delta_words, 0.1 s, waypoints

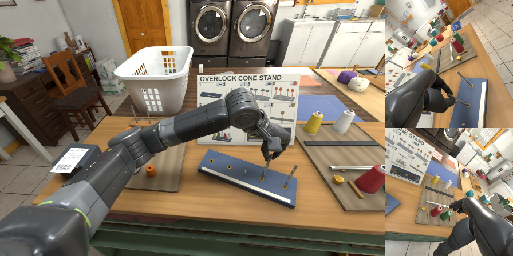R 467 223 168, 0 100 0, 43 0 90, 96, tips 15 -12 123, 21 106 124, 4 106 125, -13 107 122, -28 104 102. L 220 396 335, 6 100 2, -97 7 -25, 0, tips 15 -38 125, 16 -57 126, 7 -46 63, -10 -43 56, -22 -42 51. Base. Head 25 35. Camera 1338, -3 63 77, 100 4 0

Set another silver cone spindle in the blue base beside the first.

R right 0 tipaway 0 L down 5 ccw 1t501492498i501507497m500500500r500500500l501501501 B500500500 E498500
